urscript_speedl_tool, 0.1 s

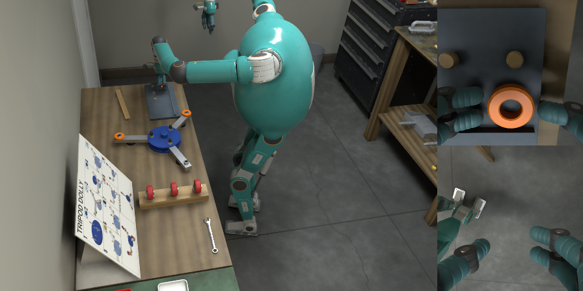R -2 977 2021, 0 100 0, -35 0 94, 40, tips 0 -29 145, 12 28 146, -12 28 146. L -224 1174 1768, 1 100 0, -16 1 99, 47, tips 0 33 130, 12 -31 130, -12 -32 131. Base. Camera 1187, 3 66 75, 100 -5 0

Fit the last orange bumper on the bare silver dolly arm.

speedl(in_tool([0.000, 0.000, 0.000, 0.00, 0.00, 0.00]), a=5) # right
rq_move(175) # right
set_thumb([0.000, 0.000, 0.000]) # right
set_index([0.000, 0.000, 0.000]) # right
set_middle([0.000, 0.000, 0.000]) # right
speedl(in_tool([0.001, 0.000, 0.022, 0.00, 0.00, 0.00]), a=5) # left
rq_move(160) # left
set_thumb([0.000, 0.000, 0.000]) # left
set_index([0.000, 0.000, 0.000]) # left
set_middle([0.000, 0.000, 0.000]) # left
set_base([0.000, 0.000, 0.00])
